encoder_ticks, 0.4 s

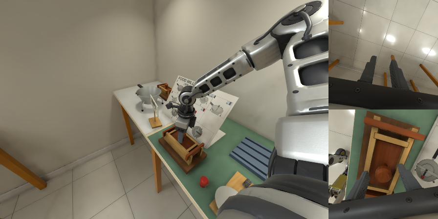R joints -39 132 12 117 -72 47 7, 374 -321 110, 1 0 -100, 53 -85 1, 62. L joints 108 71 -82 95 99 -115 34, 400 400 316, 0 0 -100, -14 99 0, 30. Torso joints 473. Base. Head -33 34. Camera 114 -48 503, 70 -45 -56, -54 -84 0
1602,3549,2185,3378,1232,2584,2131,62,3276,2860,1119,3134,3171,744,2436,30,473,0,0,2048,1674,2435

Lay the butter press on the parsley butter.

1685,3536,2183,3395,1273,2647,2107,62,3276,2860,1119,3134,3171,744,2437,30,473,0,0,2048,1674,2435
